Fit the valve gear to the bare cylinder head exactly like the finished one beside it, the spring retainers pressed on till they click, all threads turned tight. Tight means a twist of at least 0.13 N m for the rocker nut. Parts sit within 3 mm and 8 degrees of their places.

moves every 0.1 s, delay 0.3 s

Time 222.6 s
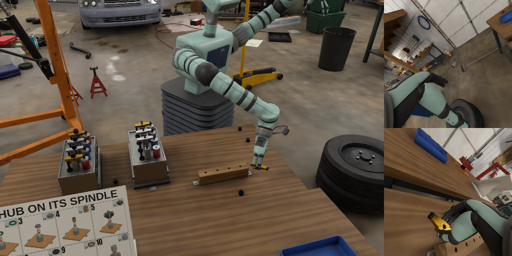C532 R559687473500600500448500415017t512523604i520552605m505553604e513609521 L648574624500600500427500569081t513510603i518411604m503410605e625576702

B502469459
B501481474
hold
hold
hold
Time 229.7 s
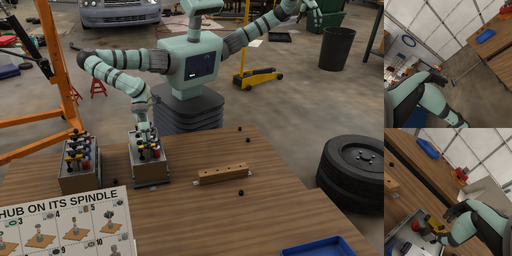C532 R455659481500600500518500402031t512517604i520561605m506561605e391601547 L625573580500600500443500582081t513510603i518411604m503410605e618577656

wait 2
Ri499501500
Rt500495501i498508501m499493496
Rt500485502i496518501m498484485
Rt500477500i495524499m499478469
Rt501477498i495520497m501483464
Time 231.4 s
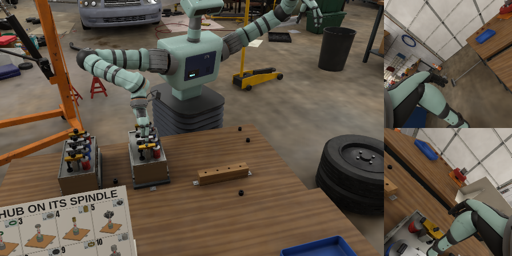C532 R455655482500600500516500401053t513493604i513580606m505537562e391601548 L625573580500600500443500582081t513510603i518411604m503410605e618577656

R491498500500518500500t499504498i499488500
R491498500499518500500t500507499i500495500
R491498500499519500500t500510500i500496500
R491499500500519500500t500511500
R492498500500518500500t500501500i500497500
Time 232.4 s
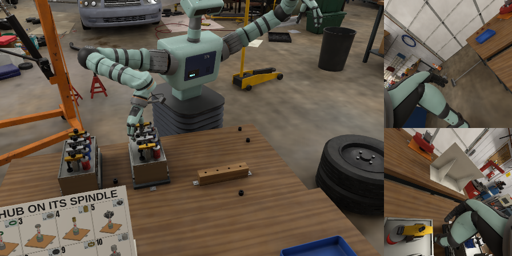C532 R446654480500600500452500412018t513515604i513555605m505537562e395597542 L625573580500600500443500582081t513510603i518411604m503410605e618577656

R491498500500518500500t500503500i500499500m500500499
R492499500500518500500t499500500i499504501
R491500500500519500500m500500501
R491500501500519500500
R492500501500518500500
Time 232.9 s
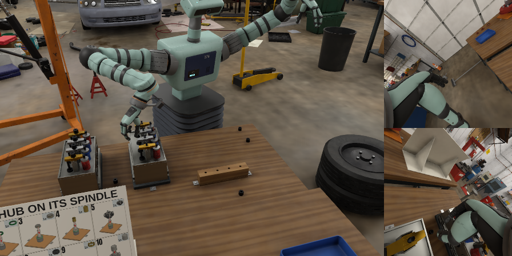C532 R442653480500600500425500434011t513522604i514554604m505537561e398595538 L625573580500600500443500582081t513510603i518411604m503410605e618577656

R491501500500518501500
R491502500500518501500
R491502500500518500500
R491502500500519500500
R492504500500519500500
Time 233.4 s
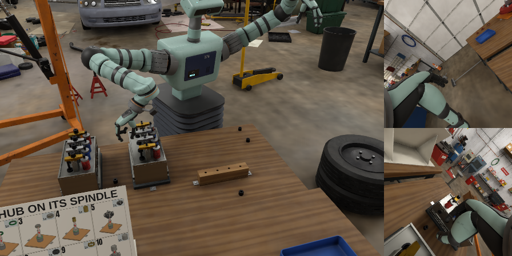C532 R437655479500600500406500465016t512520604i513559605m505537562e401595534 L625573580500600500443500582081t513510603i518411604m503410605e618577656

R492506500500518500500
R491508500500518500500
R491510500500518500500
R491512500500518500500e510499491
R491515500500519500500
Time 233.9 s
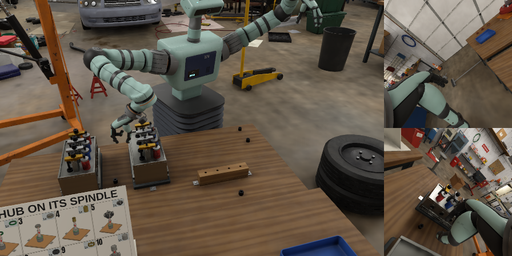C532 R432658479500600500400500500016t512520604i513559605m505537562e405595530 L625573580500600500443500582081t513510603i518411604m503410605e618577656

R492516500499519500500
R491517500500518500500
R491517500500518500500
R491517500499518500500
R491517500499518500500
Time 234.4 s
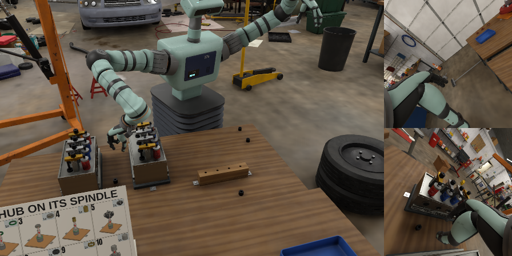C532 R428667478500600500407500536016t512520604i513559605m505537562e409595526 L625573580500600500443500582081t513510603i518411604m503410605e618577656

R491517500500518500500
R492516501500517499500
R493515501500515500500
R495519500500511500500
R497524500499507500500
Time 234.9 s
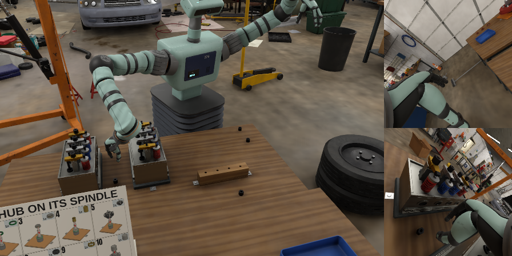C532 R423677478500600500425500566016t512520604i513559605m505537562e412599521 L625573580500600500443500582081t513510603i518411604m503410605e618577656

R498528501499504500500
R499529502
R500522501
R500513501
R500505502
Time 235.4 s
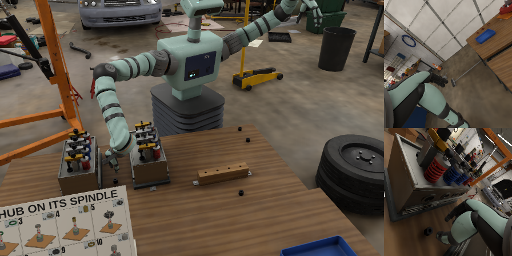C532 R421691478500600500436500577016t512520604i513559605m505537562e416605517 L625573580500600500443500582081t513510603i518411604m503410605e618577656

R500500502
hold
hold
hold
hold
hold
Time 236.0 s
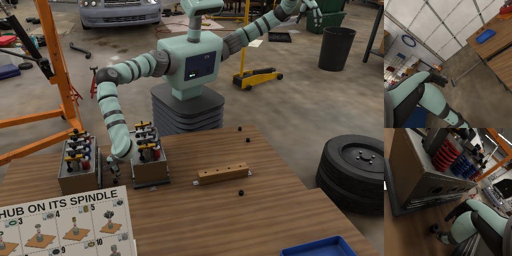C532 R421697478500600500436500577016t512520604i513559605m505537562e417609515 L625573580500600500443500582081t513510603i518411604m503410605e618577656

R498502499500497500500
R496505498500495500500
R497508498500496500500
R498510499500497500500
R499510501
R500507501t500502500i500497500
R500503501t500504500i500495500
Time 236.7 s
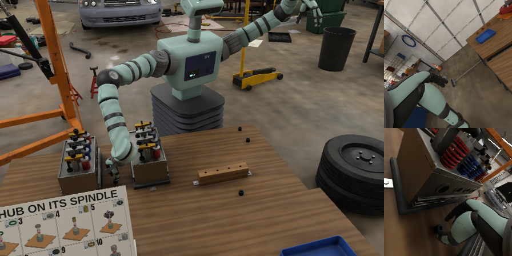C532 R420700476500600500432500573016t512520604i513559605m505537562e418611515 L624573580500600500443500582081t513510603i518411604m503410605e618577656

R500501501i500495500
Rt500504500i500494500
Rt500503500i500494500
Rt500503500i500494500
Rt500499500i500498499
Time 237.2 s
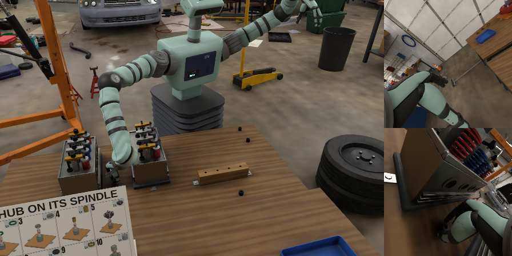C532 R419704476500600500431500572010t513523604i513555606m505537562e420613514 L624573580500600500443500582081t513510603i518411604m503410605e618577656

Rt501503499i501495498m500500499
Rt501508498i501492497m500500497
Rt501512497i502490497
Rm500500497
Rm500500497
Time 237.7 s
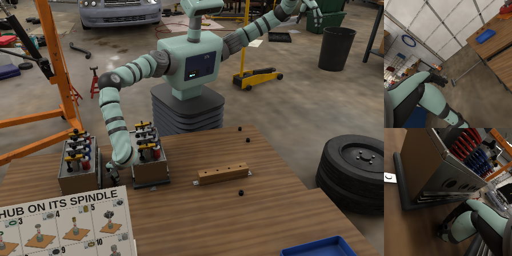C532 R419704476500600500431500572007t513523604i513550605m505537562e420613514 L625573580500600500443500582081t513510603i518411604m503410605e618577656

hold
Rm500500497
R500496501
R500488501
R500479502m500500498
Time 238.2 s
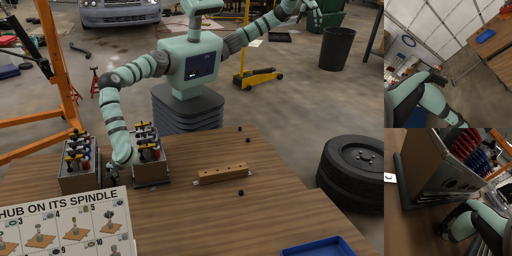C532 R419704476500600500431500572006t513525604i514550605m505537558e420613514 L624573580500600500443500582081t513510603i518411604m503410605e618577656

R500468502
R500459501
R501461501500499500500m500501498
R503468502500497500500
R507476502500493500500
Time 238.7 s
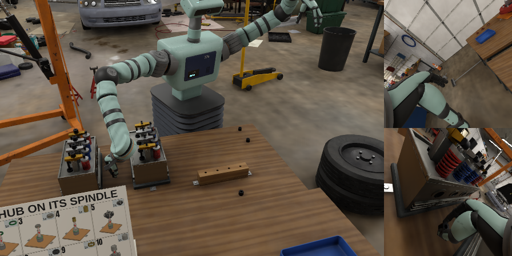C532 R419693476500600500431500572006t513525604i514550605m505537555e417608516 L624573580500600500443500582081t513510603i518411604m503410605e618577656

R511480502500489500500
R514480503500485500500
R515478504500483500500
R516477504501482501500
R517476504501482501500
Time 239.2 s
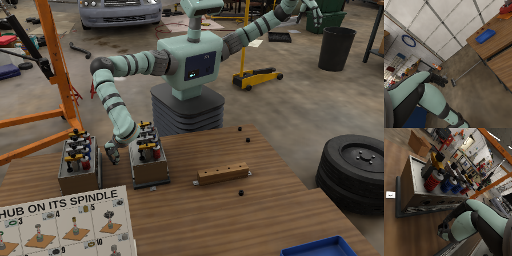C532 R423678477500600499422501562006t513525604i514550605m505538553e413601520 L624573580500600500443500582081t513510603i518411604m503410605e618577656

R517476504500482500500
R516477504500483500500
R516478504500483500500
R517479504500482500500
R517481503501482500500
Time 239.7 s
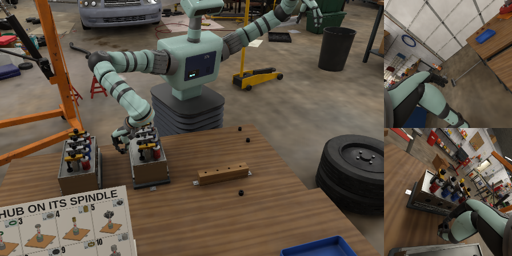C532 R432666478500600500405500532006t513525604i514550605m505538553e411596523 L625573580500600500443500582081t513510603i518411604m503410605e618577656

R516483503501483500500
R516485504500483500500
R516488504500482500500
R516491504500482500500t502510497
R516493504500482500500
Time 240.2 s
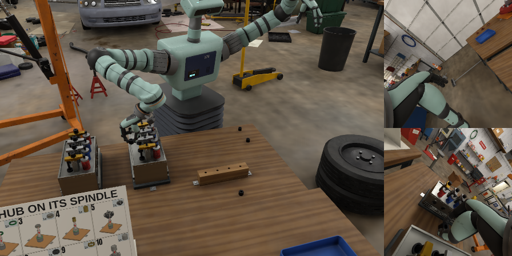C532 R442656480500600500400500498006t513525604i514550605m505538553e410593525 L625573580500600500443500582081t513510603i518411604m503410605e618577656

R516496503500483500500
R515498503500484499500e504495499
R513499503500486499500e503496499
R510500503500489500500
R506503502500493500500
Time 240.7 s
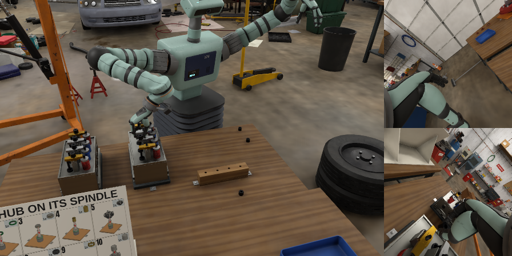C532 R451653481499600500406499465006t514525604i514550605m505538553e410592525 L625573580500600500443500582081t513510603i518411604m503410605e618577656

R504504502500496499500
R502502502500498499500
R500499501500499500500
hold
hold
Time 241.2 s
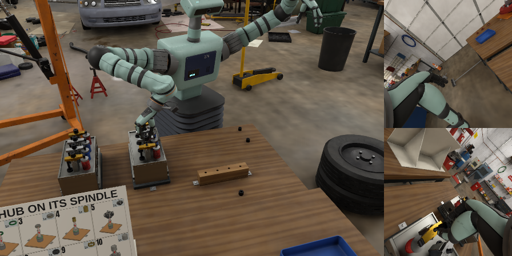C532 R455655482500600500413500451006t514525604i514550605m505538553e411591525 L625573580500600500443500582081t513510603i518411604m503410605e618577656

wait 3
R499500499501500501500
R499501498503500502500
R499501499
R499502501
R499504501
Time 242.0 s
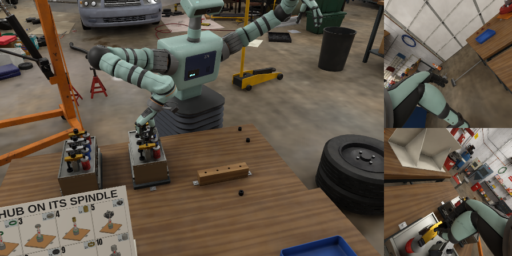C532 R455655482499600501413500450006t514525604i514550605m505538553e411591525 L625573580500600500443500582081t513510603i518411604m503410605e618577656

R499505501
R500505501
R500505501500501500500
R499503501500507500500
R499500501500513500500
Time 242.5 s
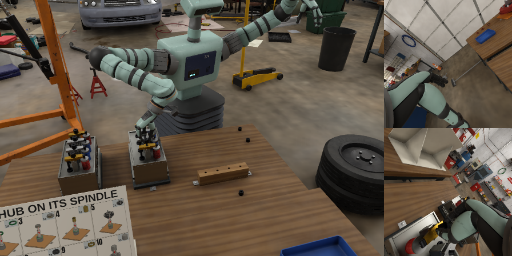C532 R455658481498600503413500450006t514525604i514550605m505538553e412592524 L625573580500600500443500582081t513510603i518411604m503410605e618577656

R499499501500515500500
R499499501500516500500
R499499501500515500500
R499499501500514500500
R499499501500514500500
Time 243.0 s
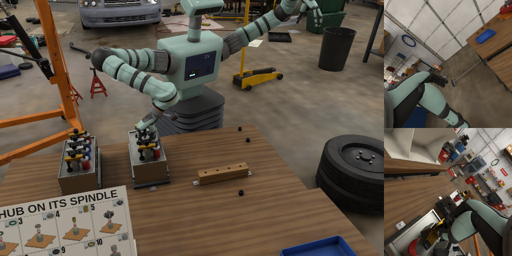C532 R455660481498600503406500465006t514525604i514550605m505538553e415592521 L625573580500600500443500582081t513510603i518411604m503410605e618577656

R499500501500513500500
R499500501500513500500
R499499501500514500500
R499499501500516500500
R499500501500516500500
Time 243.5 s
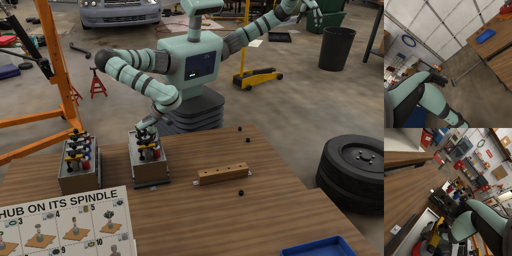C532 R455660481499600504400500492006t514525604i514550605m505538553e419592519 L625573580500600500443500582081t513510603i518411604m503410605e618577656

R499500501500510500500
R500499501
hold
hold
Rt501507498i501493498
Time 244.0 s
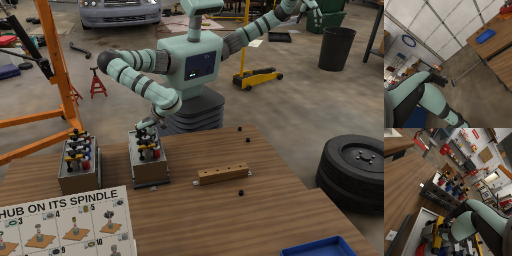C532 R455660481500600504402499518006t514525604i514550605m505538553e422593517 L625573580500600500443500582081t513510603i518411604m503410605e618577656

Rt500503499i500498499
Rt500499500i500501500
Rt500499500i500501500
Rt500498500i500502500
Rt500498500i500502500
Rt500498500
Ri500503500m500500501
Rt500500501i499503500m500499504
R505498501498500500500m500498506
R510498501496500500500m500499506
R509498507m500499504
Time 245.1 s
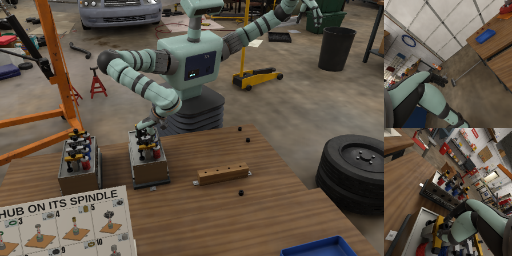C532 R455660481500600504402499518011t513522604i514554606m505538553e422593517 L625573580500600500443500582081t513510603i518411604m503410605e618577656

R503498513i500497499m500500502
R492498512i500494499m500500502
R483499506i500495499
R484499491i500498500
R491499478i500500501m500500501
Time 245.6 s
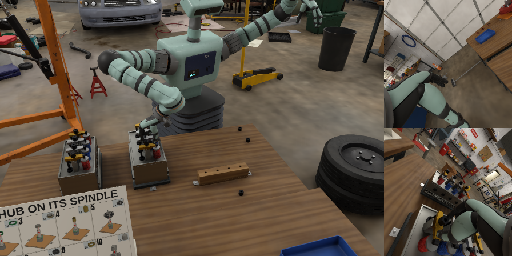C532 R458660484500600500402500518013t513522605i513560606m505536560e422593517 L624573580500600500443500582081t513510603i518411604m503410605e618577656

R505499480i500501500
R516500491t505506499
R515499510t501503499
R507498524t500501500
R493498523
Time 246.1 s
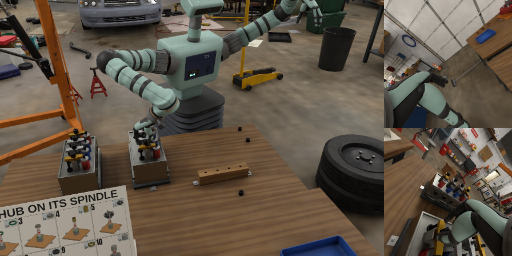C532 R454660479500600501402500518013t512520605i513556606m505536562e422593517 L625573580500600500443500582081t513510603i518411604m503410605e618577656

R483497511i499494499
R484498492i500497500
R493499478i500499500
R506500479
R516500490t506506499
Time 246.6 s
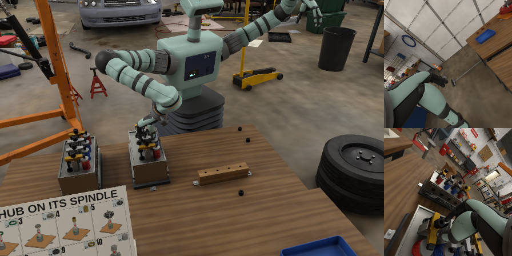C532 R454660485500600500402500517011t513523605i513557605m505536562e419593519 L624573580500600500443500582081t513510603i518411604m503410605e618577656

R514499510t502503499
R506498525499500500500t501501500
R493498523t500499500
R484497511
R485498492
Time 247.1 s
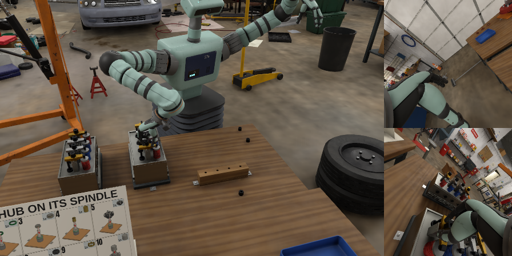C532 R457660479500600500402500518011t513523604i513558606m505536562e423593516 L625574579500600500443500582081t513510603i518411604m503410605e618577656

R492499477
R506500479
R516500492t505506500
R514499511t502503500
R506498524t500501500
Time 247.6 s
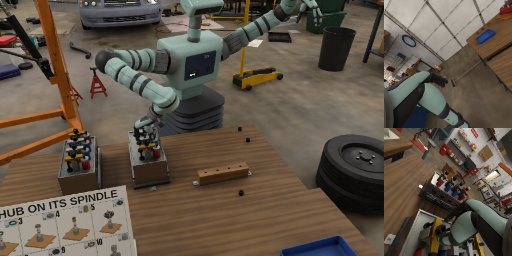C532 R453660481500600500402500517016t509517605i513557605m505536562e420593518 L625573581500600499443500582081t513510603i518411604m503410605e618577656

R493498523
R484497511
R485498491
R492499477
R506500480
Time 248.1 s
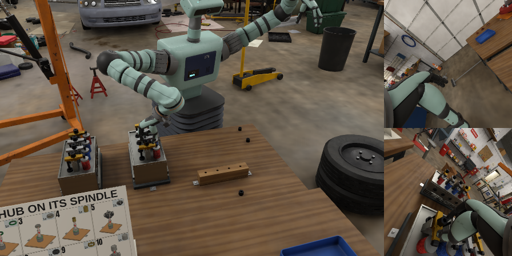C532 R456660484500600500402500517012t513522605i513558605m505536562e420593517 L624573580500600500443500582081t513510603i518411604m503410605e618577656

R516500491t506506499
R514499510t502503500
R506498525t500501500
R493498523
R484497511i500495499
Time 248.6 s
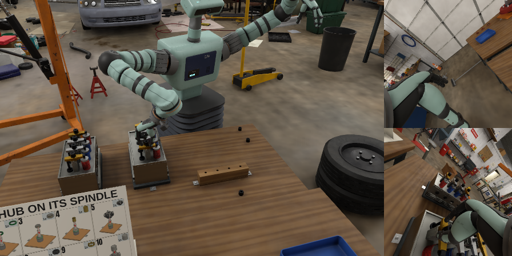C532 R456660478500600500402500518012t512522605i513557605m505536562e423594516 L625574579500600500443500582081t513510603i518411604m503410605e618577656

R485498491
R492499477
R506500480t504502500
R516500491t506506499
R514499510t503503499
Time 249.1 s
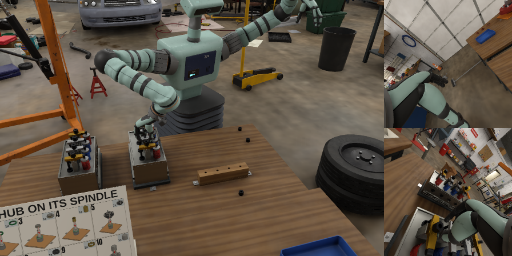C532 R453660484500600500402500517013t509520605i513556605m505536562e419593518 L625573581500600499443501582081t513510603i518411604m503410605e618577656

R506498525t501501500
R493497523i499499500
R484497511t499499500
R485498492
R492500477
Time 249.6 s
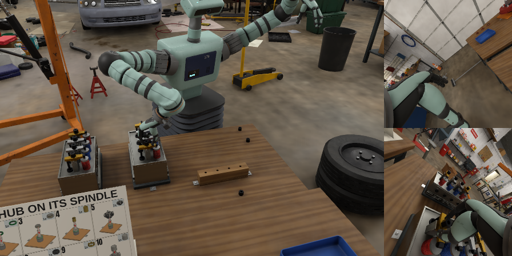C532 R457661482500600500402500518012t513523604i513561606m505536562e422593516 L624574579500600500443500582081t513510603i518411604m503410605e618577656

R506500479
R516500491t506506500e519496491
R514499510t502503500e510496496
R506497525
R493497523
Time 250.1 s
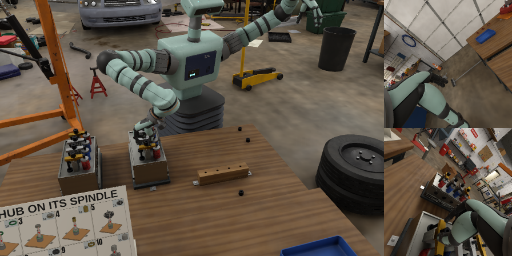C532 R454660479500600500402500518014t511520604i513557605m505536562e422594517 L625574580500600500443500582081t513510603i518411604m503410605e618577656

R483498511i500495499
R485499491
R493499477
R506500480t504502500
R515500492t506506499
